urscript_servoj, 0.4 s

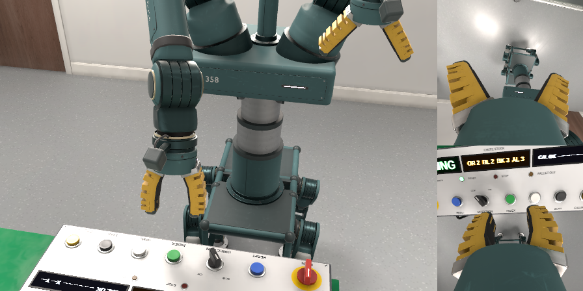R joints -13 55 -7 81 -30 30 25, 700 -78 1000, 35 3 -94, 10 -100 0, 50. L joints -5 14 3 109 -23 62 19, 483 197 1191, 0 0 -100, 0 -100 0, 87. Torso joints 188. Camera 1209 87 1491, -81 -15 -57, -19 98 1
servoj([-0.2300, 0.9545, -0.1208, 1.4168, -0.5253, 0.5249, 0.4410]) # right
rq_move(109) # right
servoj([-0.0822, 0.2390, 0.0512, 1.8980, -0.4072, 1.0893, 0.3378]) # left
rq_move(1) # left
set_torso([0.188])

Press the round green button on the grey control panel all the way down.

servoj([-0.2955, 0.7972, -0.1591, 1.6174, -0.5400, 0.4953, 0.4896]) # right
rq_move(0) # right
servoj([-0.0822, 0.2403, 0.0511, 1.8972, -0.4076, 1.0889, 0.3380]) # left
